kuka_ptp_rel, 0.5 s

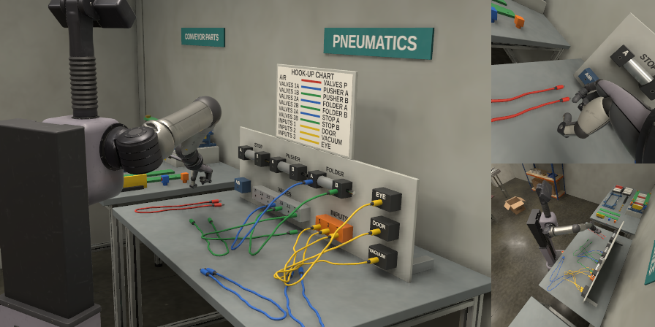R joints 107 6 46 78 65 41 -70, 622 49 945, 11 19 -97, 98 -19 8, 14, tips 14 19 90, 14 56 90, 5 37 61, -9 34 55. Torso joints 826. Base. Camera -983 -1077 1488, 84 49 -23, 51 -86 1

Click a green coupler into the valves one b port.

PTP_REL {A1 5.27, A2 6.12, A3 -2.43, A4 13.66, A5 0.51, A6 14.23, A7 19.46}
GRIP(16.2)
SET_thumb({thumb_x -0.4, thumb_y -1.2, thumb_z 0.9})
SET_index({index_x -0.5, index_y 2.8, index_z 0.9})
SET_middle({middle_x 0.0, middle_y 0.0, middle_z 1.7})
